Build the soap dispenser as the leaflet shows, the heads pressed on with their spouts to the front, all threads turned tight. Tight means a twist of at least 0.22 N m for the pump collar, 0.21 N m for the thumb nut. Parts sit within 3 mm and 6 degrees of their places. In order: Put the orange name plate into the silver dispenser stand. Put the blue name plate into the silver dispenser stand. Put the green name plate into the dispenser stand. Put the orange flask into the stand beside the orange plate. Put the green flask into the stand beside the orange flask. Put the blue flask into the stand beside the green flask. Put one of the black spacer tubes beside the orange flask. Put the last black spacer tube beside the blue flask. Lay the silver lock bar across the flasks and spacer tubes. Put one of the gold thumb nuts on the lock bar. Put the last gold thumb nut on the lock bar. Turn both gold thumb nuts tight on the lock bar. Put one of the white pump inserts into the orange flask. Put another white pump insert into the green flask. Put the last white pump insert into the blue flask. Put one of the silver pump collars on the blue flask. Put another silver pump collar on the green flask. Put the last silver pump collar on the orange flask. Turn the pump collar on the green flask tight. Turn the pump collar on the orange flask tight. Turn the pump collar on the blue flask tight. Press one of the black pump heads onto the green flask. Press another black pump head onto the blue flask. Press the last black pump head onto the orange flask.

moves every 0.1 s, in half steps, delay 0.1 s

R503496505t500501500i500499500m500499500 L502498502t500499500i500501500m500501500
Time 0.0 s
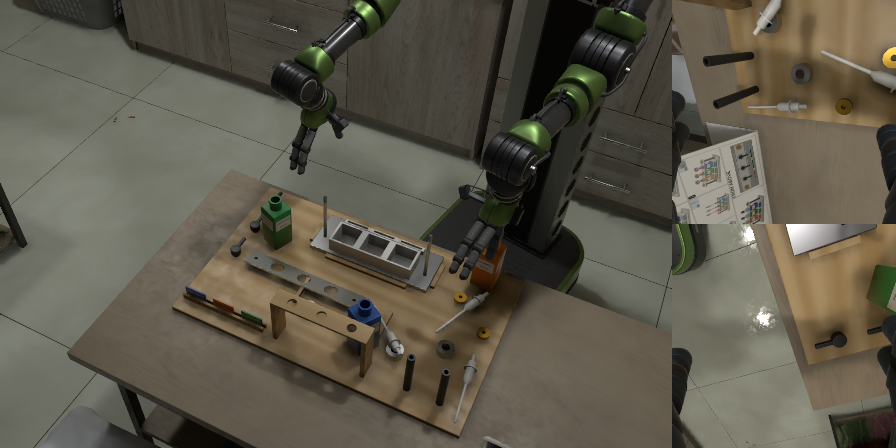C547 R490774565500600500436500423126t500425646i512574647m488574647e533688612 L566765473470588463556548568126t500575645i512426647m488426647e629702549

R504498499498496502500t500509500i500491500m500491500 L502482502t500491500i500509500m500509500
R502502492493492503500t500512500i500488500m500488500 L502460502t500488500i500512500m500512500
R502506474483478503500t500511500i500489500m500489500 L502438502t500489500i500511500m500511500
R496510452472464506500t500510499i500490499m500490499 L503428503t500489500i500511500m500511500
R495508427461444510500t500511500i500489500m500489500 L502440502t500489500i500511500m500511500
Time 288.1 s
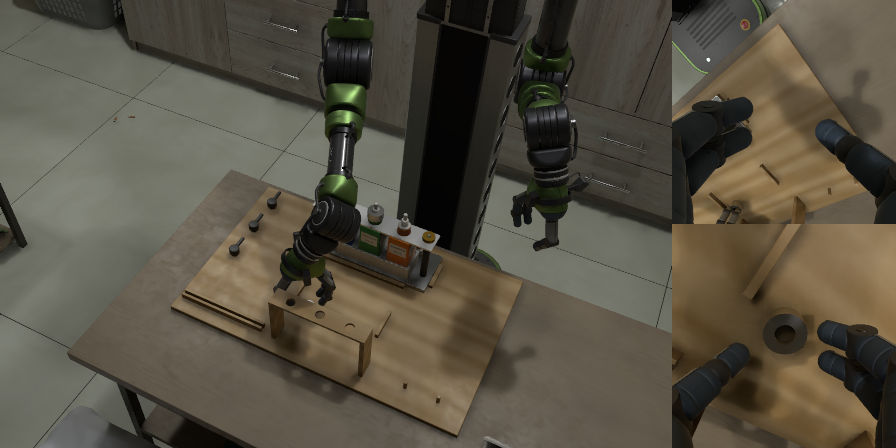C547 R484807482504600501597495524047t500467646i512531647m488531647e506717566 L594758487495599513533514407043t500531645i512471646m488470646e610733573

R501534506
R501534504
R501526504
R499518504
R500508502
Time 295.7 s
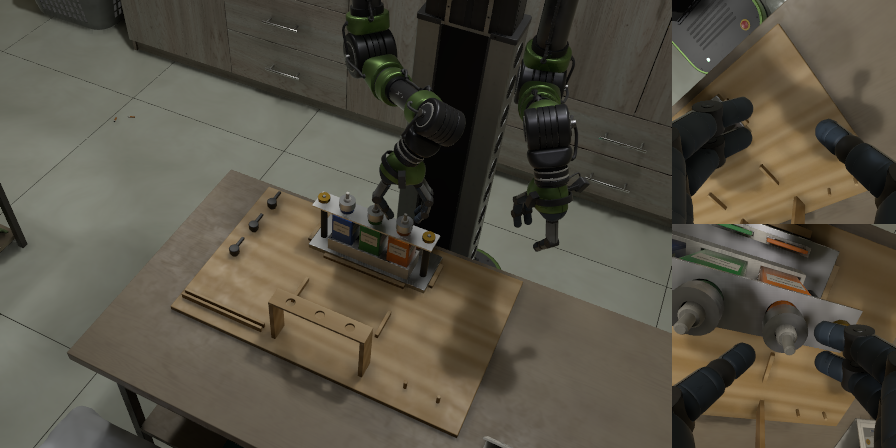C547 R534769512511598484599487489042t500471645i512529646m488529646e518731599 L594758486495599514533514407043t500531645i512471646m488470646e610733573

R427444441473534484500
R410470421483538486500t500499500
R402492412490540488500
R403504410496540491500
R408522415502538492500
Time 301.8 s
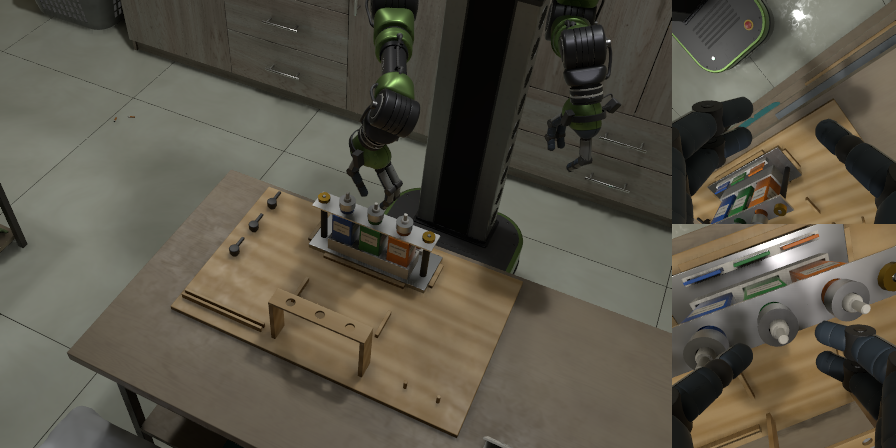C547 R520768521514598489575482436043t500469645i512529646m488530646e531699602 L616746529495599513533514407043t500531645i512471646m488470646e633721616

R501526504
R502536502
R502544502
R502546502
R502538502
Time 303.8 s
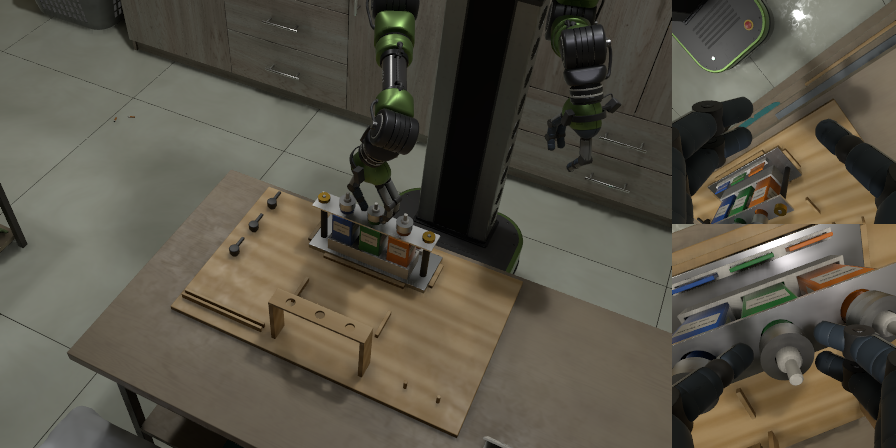C547 R521779521513598488574482436038t500472645i512526646m488527646e531698600 L616746529495599514533514407043t500531645i512471646m488470646e633721616

R502498502500512500500t500504500i500496500m500496500
R499498504500524500500t500501500i500501500m500500501
R499500506500538500500t500508498i500493498m500494498
R501498504500568500500t500519493i500485495m500485495
R503498503498594498500t500525490i500479493m500479493
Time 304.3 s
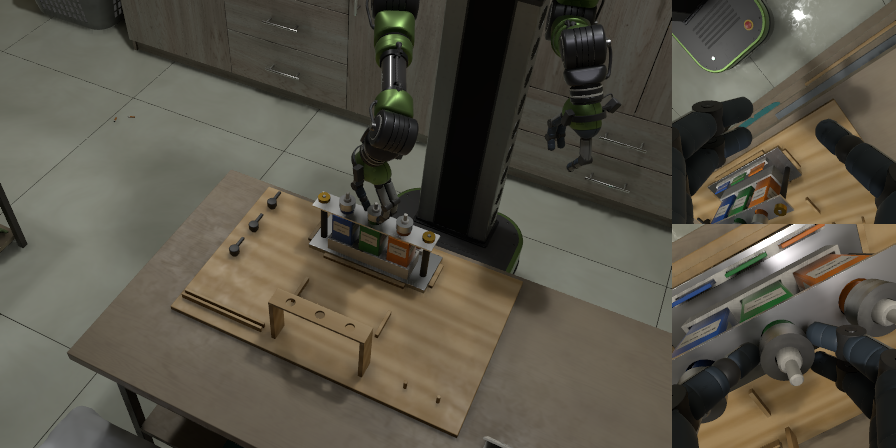C547 R521779521510598486559483421028t500477644i512522646m488523646e530696598 L616746529495599513533514407043t500531645i512471646m488470646e633721616

R503498503498614498500t500522491i500482494m500481494
R503498505500622498500t500520492m500483494
R503498505500624498500t500519493i500484495m500485495
R502496502500624500500t500517494i500485495
R502498502500624500500t500516495i500486496m500486496
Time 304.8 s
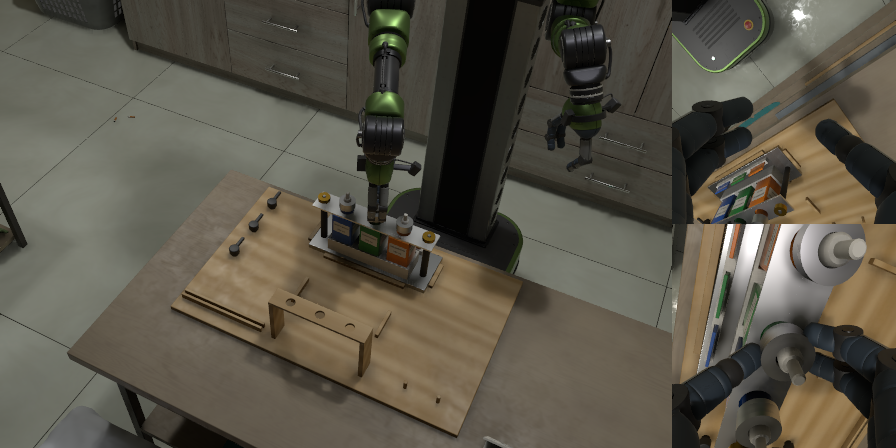C547 R522779521494598483469482407027t500478643i512521646m488522646e528694596 L616746529495599514533514407043t500531645i512471646m488470646e633721616

R502498502500624500500m500487496
R502498502498624498500t500515495i500487496
R502498500498624498500t500514495m500488496
R500498500498624500500t500513496i500488497m500489497
R500498500498624500500i500489497
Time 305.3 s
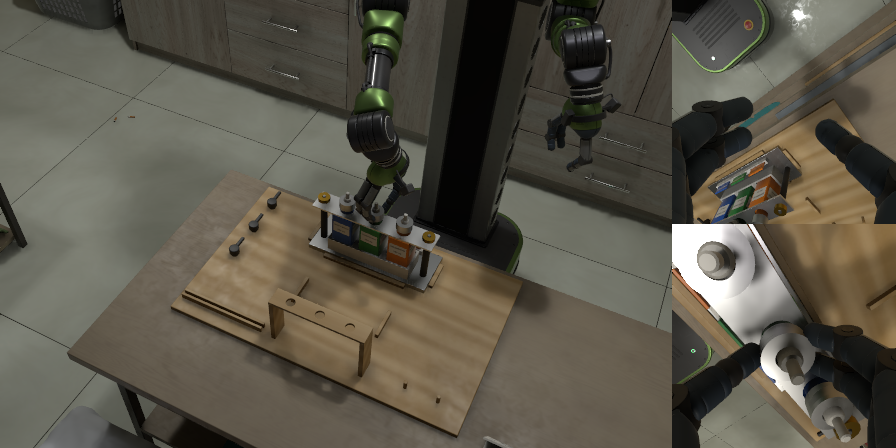C547 R522779521484598493410482459027t500478644i512521646m488522646e526698601 L616746529495599514533514407043t500531645i512471646m488470646e633721616

R500498502498624500500m500490497
R500500502498618498500t500512496
R500498502498584498500t500511497i500490497m500490497
Rm500491497
hold
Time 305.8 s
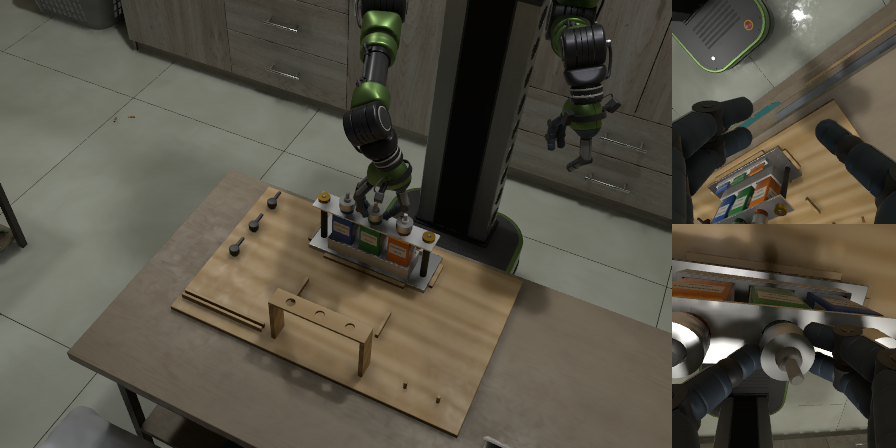C547 R522779521484599505406483530028t500477644i512521646m488522646e526703607 L616746529495599513533514407043t500531645i512471646m488470646e633721616

Rt500511497i500491497m500492498
Rt500510497
Rt500508498i500493498m500494499
R501498504500498500500t500503499i500498499m500498499
R501498504500496500500t500499500i500501500m500501500
R499498504500490500500t500498500i500502500m500502500
R499496504500478502500t500497500i500503500m500503500
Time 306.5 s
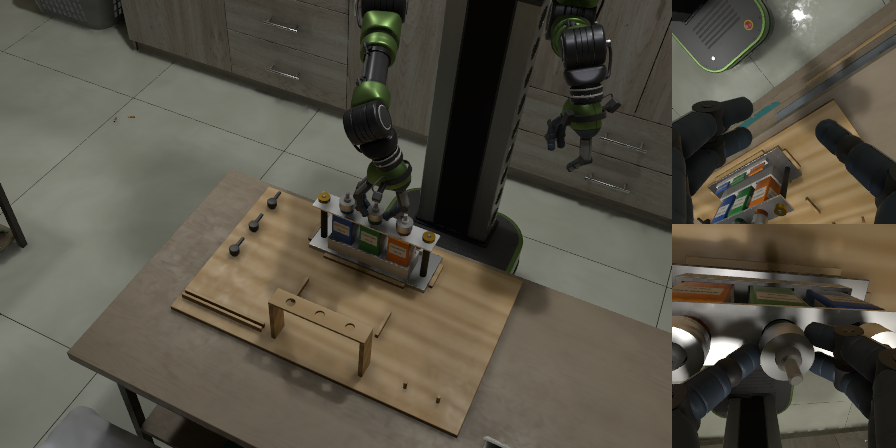C547 R522779521484599504405483528031t500475644i512523646m488524646e526703608 L616746529495599513533514407043t500531645i512471646m488470646e633721616

R499496504500444502500t500496500i500504500m500504500
R501496506502408502500
R501496506502382500500i500504500
R499496506502374500500t500498501m500502500
R499496506502372500500
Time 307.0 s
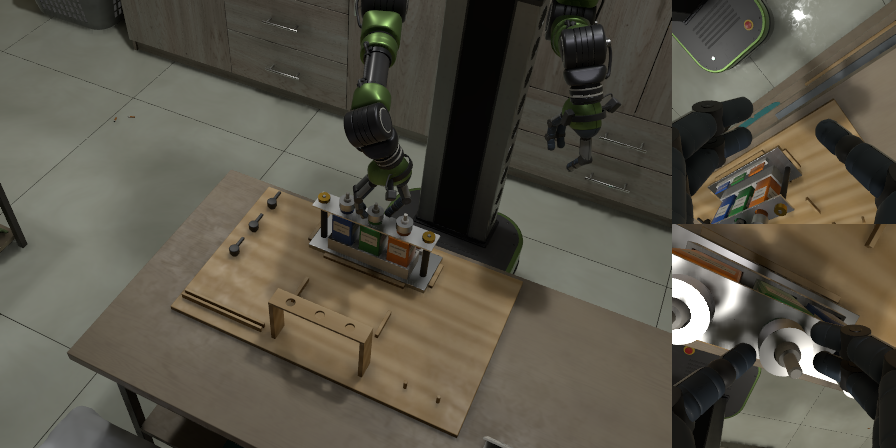C547 R522779521483598495405482475039t500472644i512527646m488528646e526699602 L616746529495599513533514407043t500531645i512471646m488470646e633721616

R499498506500372500500t500498501
R499498506502372500500i500501500
R499498506502372500500
R497496503502372500500
R497498503502372500500
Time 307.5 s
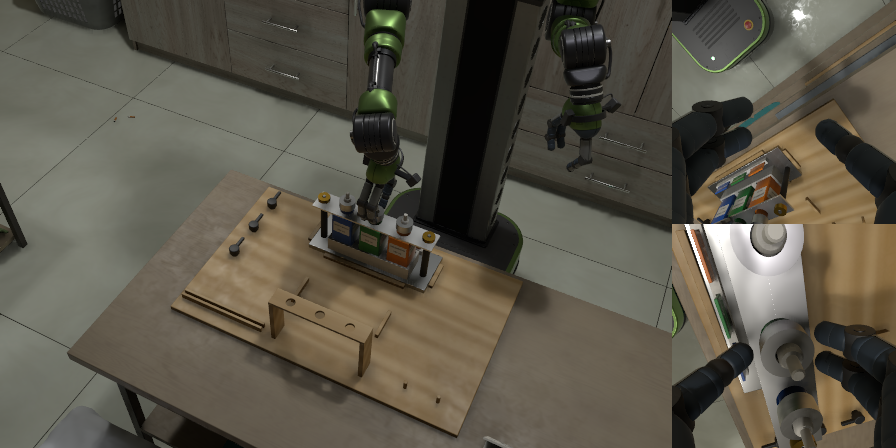C547 R521779521495598482473482406042t500470646i512529646m488529646e527694597 L616746529495599513533514407043t500531645i512471646m488470646e633721616

R497498503502372500500
R498500502500370500500
R497500503500370500500
R495502503500378502500
R497500503502414502500
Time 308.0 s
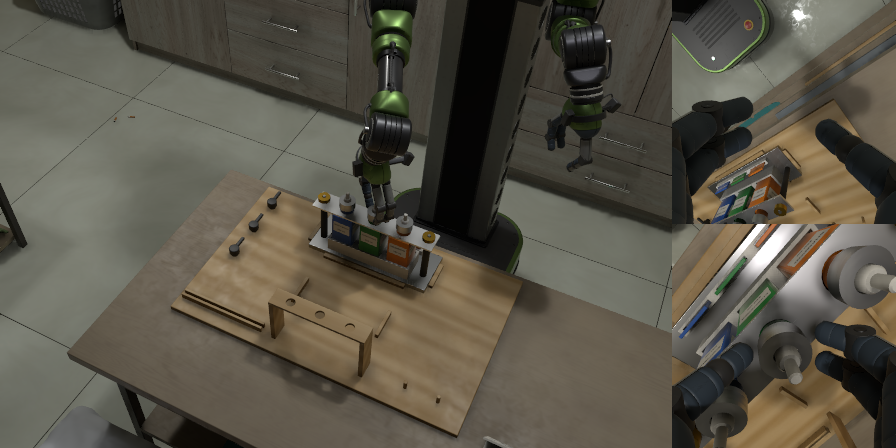C547 R521779521510598485553482417043t500470646i512529646m488529646e530696599 L616746529495599514533514407043t500531645i512471646m488470646e633721616

R499500504500454502500
hold
hold
R500498502500500500500
hold
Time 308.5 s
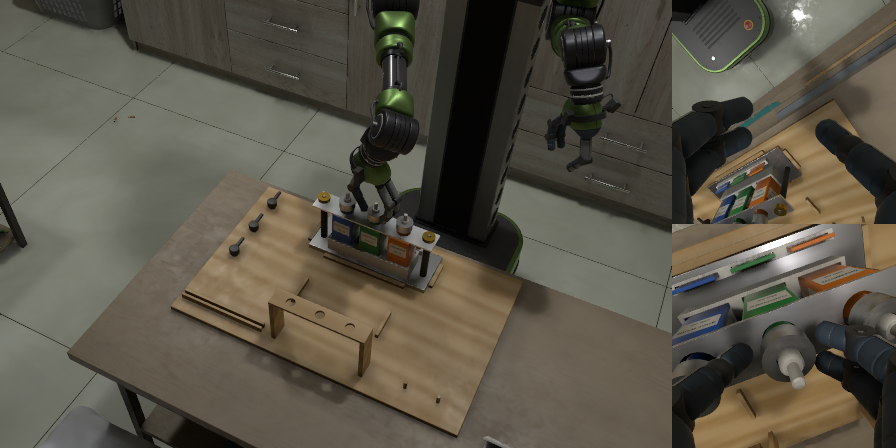C547 R521780521513598488575482436043t500470646i512529646m488529646e531698600 L616746529495599514533514407043t500531645i512471646m488470646e633721616

hold
R500498502500502500500t500504500i500497500m500496500
R500498500500506500500t500505500i500496500m500495500
R500498500500508500500t500505500
R500498502500512500500t500504500i500496500m500496500
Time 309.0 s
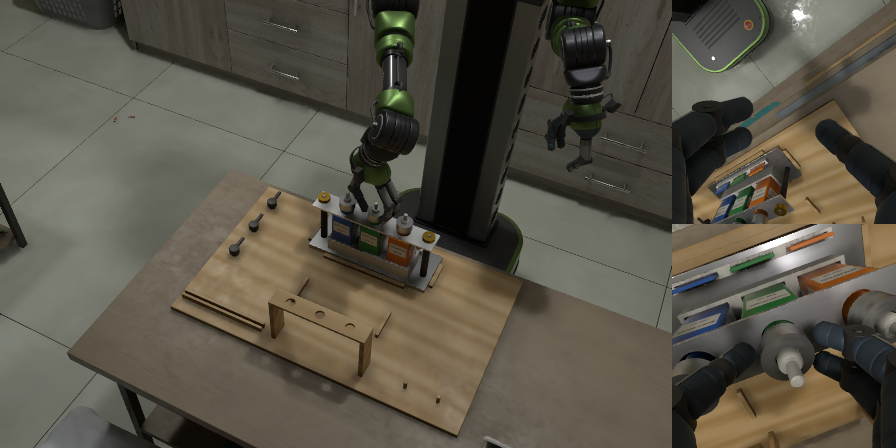C547 R521779521513598488573483434035t500474645i512526646m488525646e531697599 L616746529495599513533514407043t500531645i512471646m488470646e633721616

R501498504500522500500t500503499i500498500m500498500
R501498504500538500500t500512496i500492498m500492498
R501498504498568500500t500518493i500487496m500486496
R503498503498596498500t500516494
R503498503498616498500t500514495i500488497
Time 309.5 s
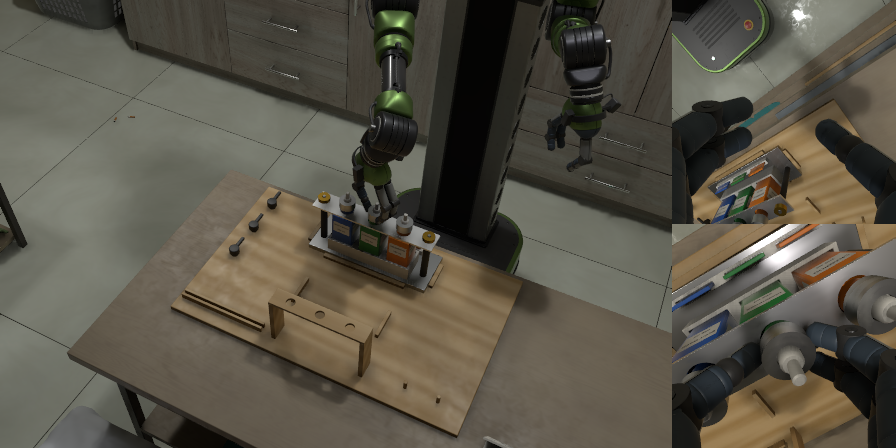C547 R521780521509598485553482417027t500479644i512523646m488523646e530695597 L616746529495599514533514407043t500531645i512471646m488470646e633721616

R503498503500622498500t500513496i500489497m500488496
R503498503500624500500t500512497i500490498m500489497
R502498502500624498500t500511497i500491498
R502498502500624498500m500490497
R502498502500624498500t500510497i500493498m500492498
